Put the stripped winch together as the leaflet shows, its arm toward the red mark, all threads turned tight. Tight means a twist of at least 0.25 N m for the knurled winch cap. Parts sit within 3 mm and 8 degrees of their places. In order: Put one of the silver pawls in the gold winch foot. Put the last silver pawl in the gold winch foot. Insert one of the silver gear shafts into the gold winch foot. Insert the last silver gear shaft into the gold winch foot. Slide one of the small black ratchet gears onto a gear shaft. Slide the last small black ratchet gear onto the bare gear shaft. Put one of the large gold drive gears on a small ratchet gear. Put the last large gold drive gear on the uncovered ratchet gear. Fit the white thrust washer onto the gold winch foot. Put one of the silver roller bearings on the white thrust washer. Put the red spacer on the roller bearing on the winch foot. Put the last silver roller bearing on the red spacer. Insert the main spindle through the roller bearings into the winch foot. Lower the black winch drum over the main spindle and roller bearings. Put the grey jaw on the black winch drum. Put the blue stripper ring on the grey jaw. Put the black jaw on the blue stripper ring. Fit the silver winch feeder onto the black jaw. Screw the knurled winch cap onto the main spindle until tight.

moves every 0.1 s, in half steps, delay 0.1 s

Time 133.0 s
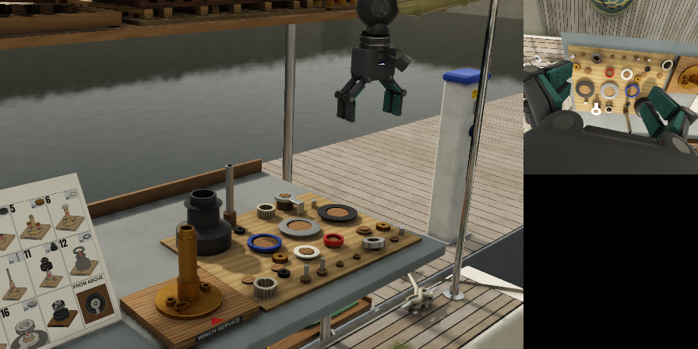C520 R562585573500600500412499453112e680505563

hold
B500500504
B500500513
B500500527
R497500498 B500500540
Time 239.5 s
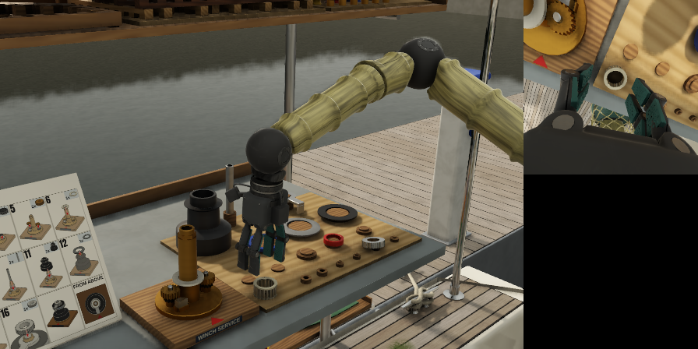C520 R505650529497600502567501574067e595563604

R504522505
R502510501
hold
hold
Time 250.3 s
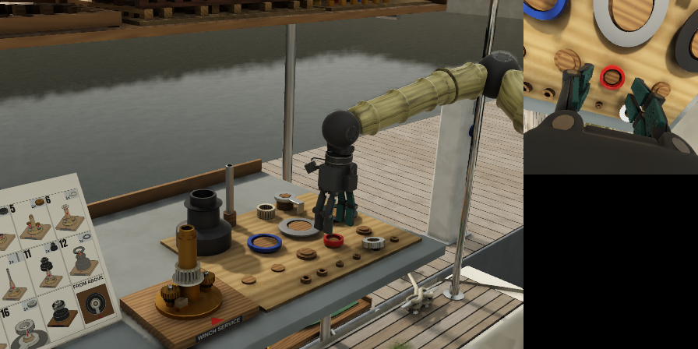C520 R549656587499600500576501565064e654575640

R499510497
R498502499
hold
hold
R499500497
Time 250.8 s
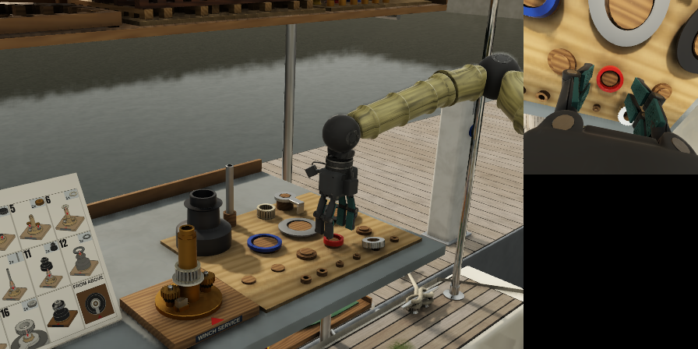C520 R549658588500600500576500565064e654576640

hold
R499504497
R498512499
R498518499
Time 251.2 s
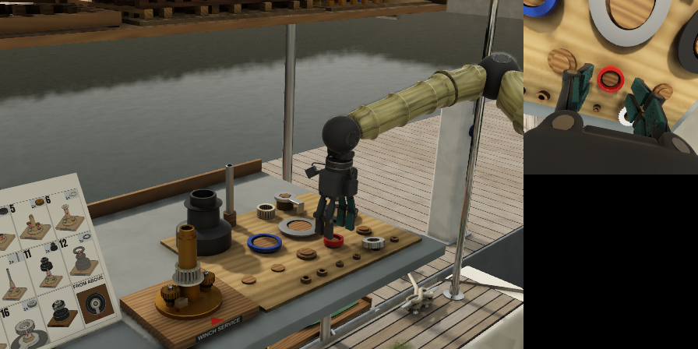C520 R549658587500600500576500565064e654576640

R498522499
R498522499
R500516500
R500508500
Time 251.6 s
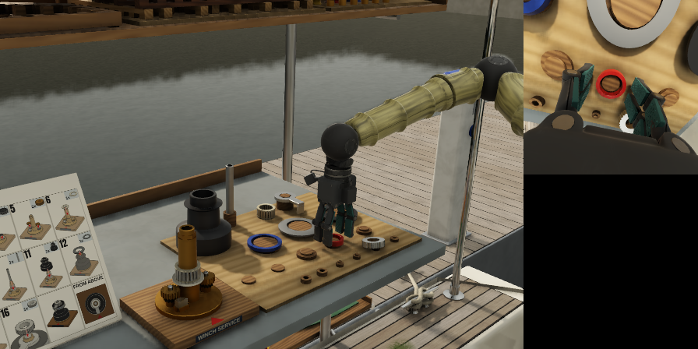C520 R549663587500600500576500565064e653577640

hold
R501500498
R501500498500500500479
hold
hold
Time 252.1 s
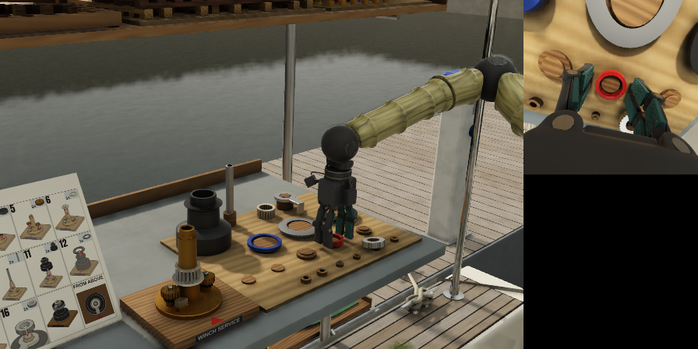C520 R549664587500600500576500565061e653577640

hold
hold
hold
R498486499e502502501
R498472499
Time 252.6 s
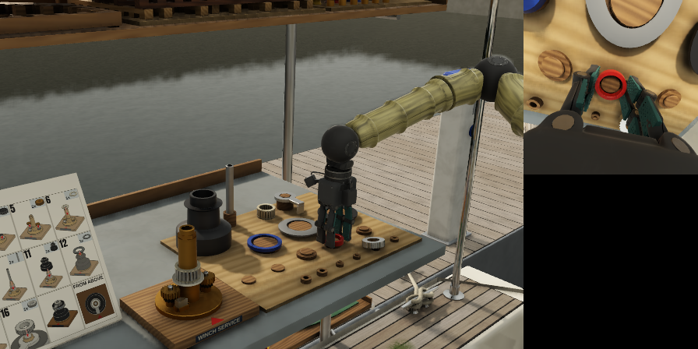C520 R549664587500600500576500565047e653577640

R492464493
R482458483
R461454463
R440452444e431466471
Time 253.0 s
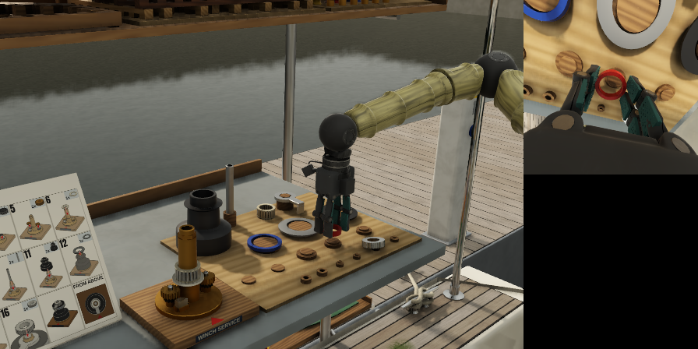C520 R546655585500600500576500565046e652575639

R423448430e412464460
R414444422e404460451
R411440418e403460444
R409440417e406462439
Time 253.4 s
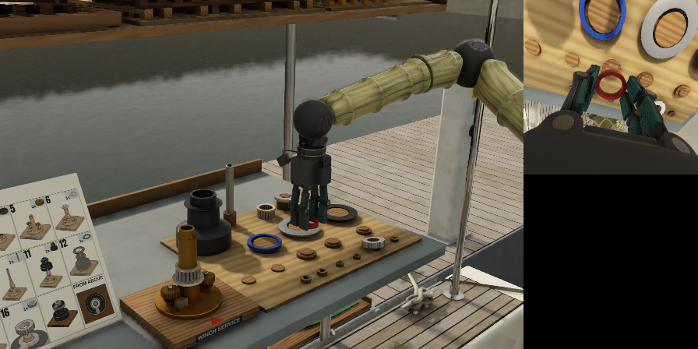C520 R529644570500600500576500565046e634566631

R409440417e408466435
R409440417e410470432
R411442418e413474426
R411442418e418476422
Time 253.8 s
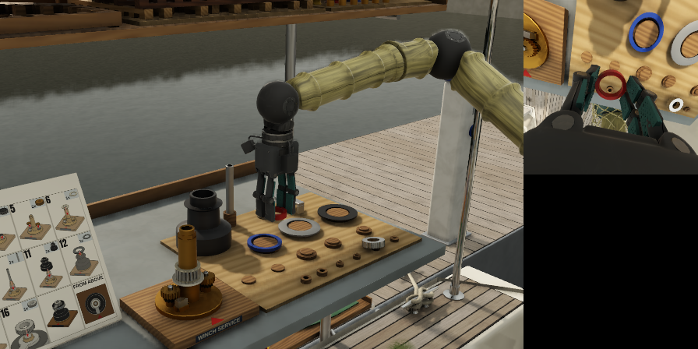C520 R509631552500600500576500565046e613559616

R411440418e420478419
R411442418e420482414
R408452416e419492409
R408462416e421500405
